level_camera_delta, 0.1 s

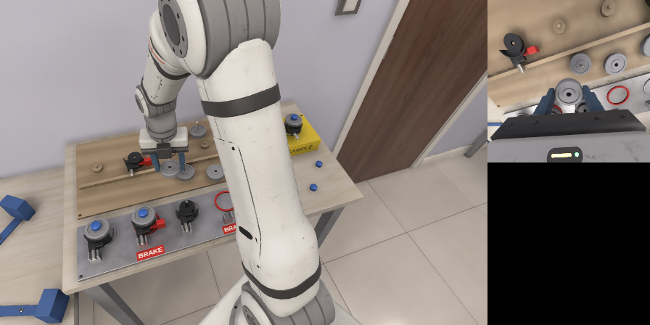R -160 614 501, 0 100 0, 99 0 13, 54. Base. Camera 1594, 5 76 65, 100 -6 0

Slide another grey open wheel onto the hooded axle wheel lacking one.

R528498454499500500490 B500500500
